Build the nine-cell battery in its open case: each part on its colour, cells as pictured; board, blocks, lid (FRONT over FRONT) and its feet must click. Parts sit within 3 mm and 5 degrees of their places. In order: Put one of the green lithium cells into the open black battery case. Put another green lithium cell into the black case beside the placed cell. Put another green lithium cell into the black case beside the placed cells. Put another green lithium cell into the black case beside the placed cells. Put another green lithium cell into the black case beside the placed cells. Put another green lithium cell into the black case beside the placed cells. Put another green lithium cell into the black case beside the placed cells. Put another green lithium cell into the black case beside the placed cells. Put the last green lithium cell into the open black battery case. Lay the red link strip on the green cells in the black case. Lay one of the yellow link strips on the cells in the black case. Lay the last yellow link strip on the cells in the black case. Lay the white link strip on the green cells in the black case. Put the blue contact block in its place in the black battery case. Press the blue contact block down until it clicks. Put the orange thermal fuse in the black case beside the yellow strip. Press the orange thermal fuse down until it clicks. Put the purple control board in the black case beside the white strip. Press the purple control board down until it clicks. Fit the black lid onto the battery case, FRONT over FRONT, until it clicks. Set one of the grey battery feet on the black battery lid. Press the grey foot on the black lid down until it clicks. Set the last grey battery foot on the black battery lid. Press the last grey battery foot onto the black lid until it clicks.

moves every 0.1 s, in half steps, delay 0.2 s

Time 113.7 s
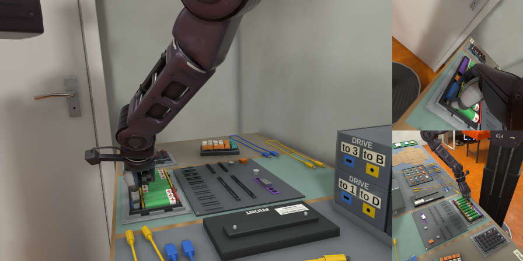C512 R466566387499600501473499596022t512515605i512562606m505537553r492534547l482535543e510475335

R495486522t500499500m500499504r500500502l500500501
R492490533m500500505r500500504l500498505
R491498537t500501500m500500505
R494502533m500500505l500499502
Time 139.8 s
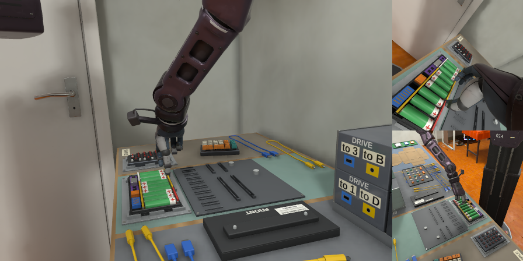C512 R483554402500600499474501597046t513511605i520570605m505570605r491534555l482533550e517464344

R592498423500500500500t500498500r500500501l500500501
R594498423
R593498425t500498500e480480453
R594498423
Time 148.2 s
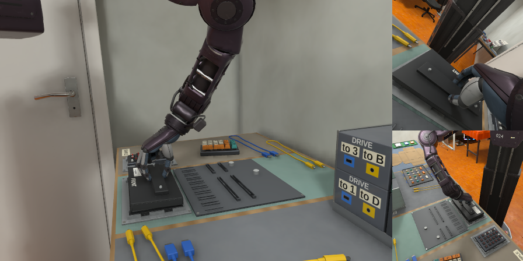C512 R474561409495600500403496475024t513522604i521558605m506559605r492535547l482535543e514472375

R494506501498500492500
R496506501499500494500e500496515
R498504500
R498502500500500498500
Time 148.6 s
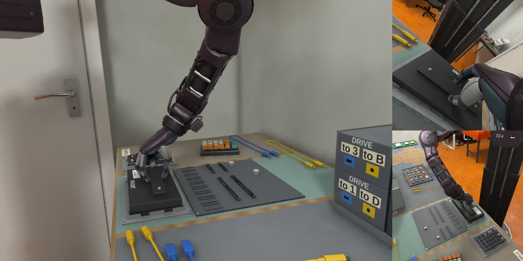C512 R473562409498600500403498475024t513522604i521558605m506559605r492535547l482535543e514472376

hold
hold
R498506500
R498512500
R498516500
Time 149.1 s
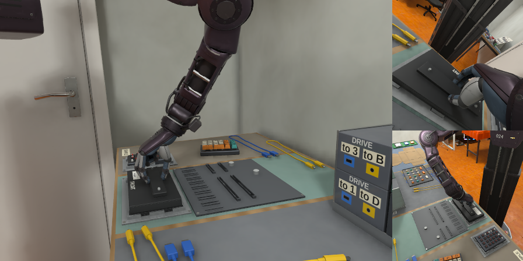C512 R473563409500600499403500475024t513522604i521558605m506559605r492535547l482535543e514471378

R500520500
R500522500t503529488i497484495r499501499
hold
hold
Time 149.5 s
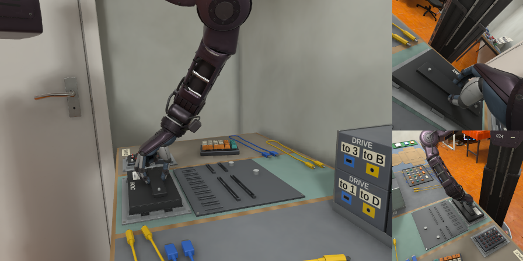C512 R473563409500600499403500475024t513522604i521558605m506559605r492535547l482535543e514471378

hold
R500514500t501516496i499492498m499494498
R500510500t500500501i500499500m500499500
R500506500t500498500i500502500m500502500
R500502500t500496500i500504500m500504500
R500490500t500491500i500508500m500508500r500500501l500500501
R500476500t500490500i499509500m500509500r501497503l500499503
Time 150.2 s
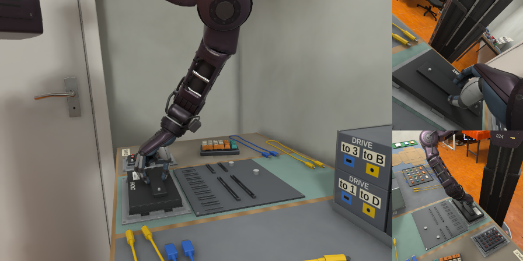C512 R473563409500600499403500475027t513520605i521559605m506560605r491536547l482535543e514471378

R498466500t500494500i499504500m500503500r500498505
R498466499t500499500r500499503l501499504
R500476498i500498500r500500502l500500503
Rr500501503
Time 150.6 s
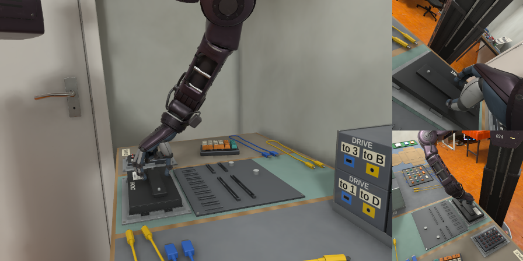C512 R473560409500600499403500475044t513512604i520568605m506568605r492534550l481534545e515469377

Rt500501500
Rr500501503l501500501
Rr500500502
R510502506500508500500t500505500i500495500m499496500r500499502l501499502
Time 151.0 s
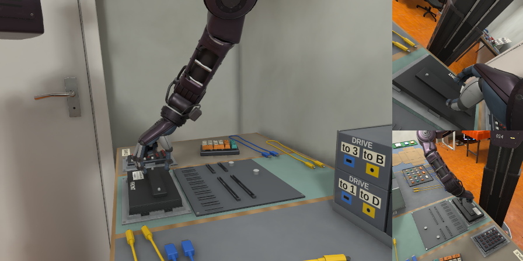C512 R473557409500600499403500475041t513512604i520566605m506566605r491534553l481534548e516467376

R532502513500524500500r500499501
R559504520500544500500i500495500m500496500
R579506528500558500500t500504500i500497500m500496500
R590508531500566500500t500506499i500497500r500500499l500500499
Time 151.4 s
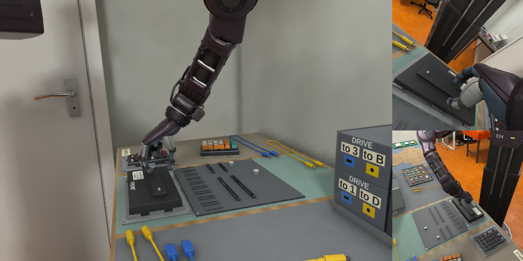C512 R477557410500600499401500484033t513516604i520562605m505563605r492534556l482533550e516467375

R595508534500570498500t500502500i500499500r500500499l500500499
R597508533501570498500t500510498i500495499m500496499
R597508533501570498500t500499500i500501500m500499500r500500501
R597508533502572500500i500501500r500500501l500500501
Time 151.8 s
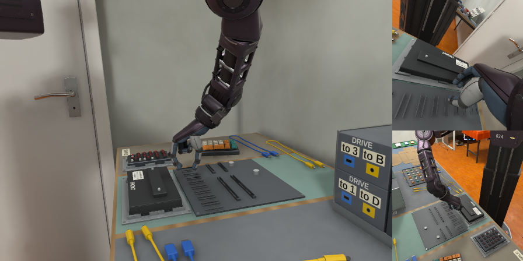C512 R496559417499600499405500532024t513522604i520558605m505559605r492534555l482533549e517469366

R597508533502572500500t500495501
R597508533501570498500
R598506535500570498500
R596506536500570498500
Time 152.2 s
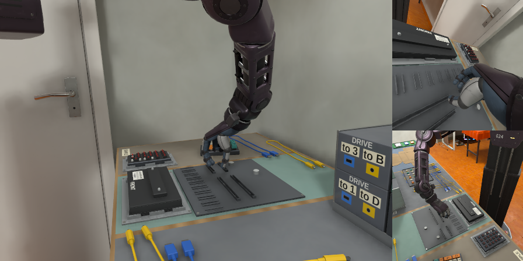C512 R513560422499600500425499567026t513520604i520559605m505558605r492534556l482533550e516471364

R593508534500570498500
R580514530501558498500
R559522520501538498500
R533522515501518498500
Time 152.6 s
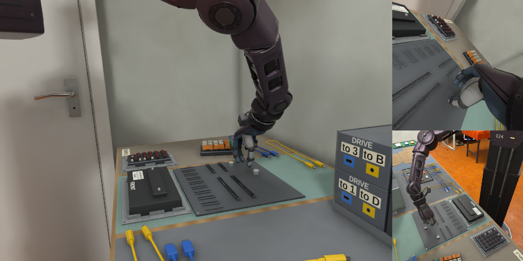C512 R531562429499600499462500593026t513520604i520559605m505559605r492534556l482533550e515474367

hold
hold
R498500499500500500500
hold
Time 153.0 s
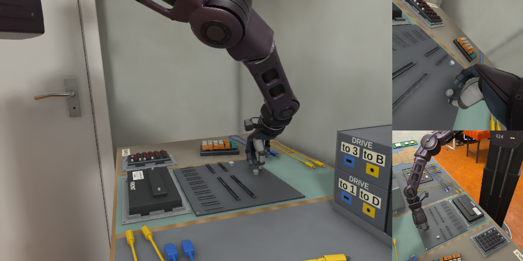C512 R538565431500600500474500597026t513520604i520559605m505559605r492534556l482533550e512479372

hold
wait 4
R496496501
hold
hold
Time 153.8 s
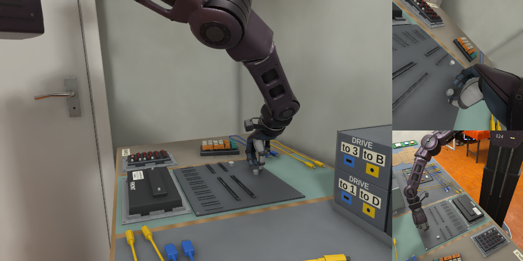C512 R538565431500600500474500597026t513520604i520559605m505559605r492534556l482533550e511479372

hold
R496514499
R496526501
R497524503
